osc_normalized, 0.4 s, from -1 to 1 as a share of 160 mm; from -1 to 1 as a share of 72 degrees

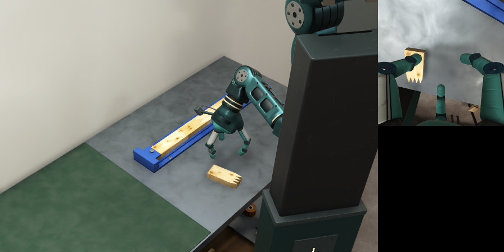R 248 125 64, 2 -1 -100, 48 -88 2, 83, tips 0 -49 152, 43 25 153, -43 25 152. Base. Camera -944 503 1193, 75 -16 -64, -19 -98 3

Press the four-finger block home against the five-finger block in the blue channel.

[-0.289, 0.067, -0.093, 0.003, 0.011, 0.221, -0.11, 0.000, 0.000, 0.000, 0.000, 0.000, 0.000, 0.000, 0.000, 0.000, 0.000, 0.000, 0.000]
